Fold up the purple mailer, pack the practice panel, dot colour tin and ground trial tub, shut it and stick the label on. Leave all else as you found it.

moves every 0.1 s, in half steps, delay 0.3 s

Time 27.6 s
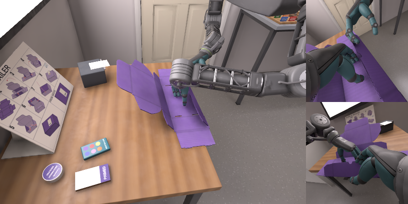C544 R549618409503561421400499495053t515513624i521581625m504581625r488579621e595598536 L533631389520598493509491401052t515487624i521420626m504420625r488419622e609578352

R514486581491488504500r499503501
R502498588491482506500r499502501 Lm500497502
R494512578490480508500r500498500
R482532559491484506500e469462573
R471552536493490503500e481480535
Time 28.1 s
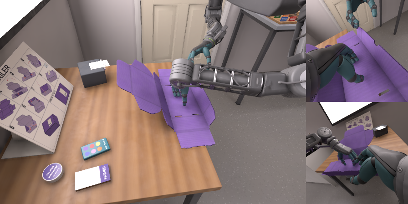C544 R554611423506555417400497491052t515513624i521581625m504580625r487584622e597593551 L533631389520598494509492401052t515487624i521420626m504420625r488419622e609578352

R462566512r500499500e487502502
R453560497500498500500r500499500e480514483
R442536490e458514481 Lm499496503
R433508487 L507516497496500495500
R432490481 Lm499497503
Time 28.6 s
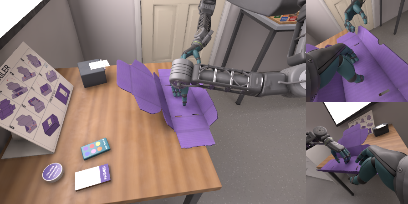C544 R547623434513551415402493481052t515514624i521581625m504580625r488582622e589587567 L533631389520598493510491401052t515487624i521420626m504420625r488419622e609578352

R440482468e415504478
R458482450e427510462
R479486435499496506500
R510496426498492515500t501503500
R534508429498490518500 Lm498495502
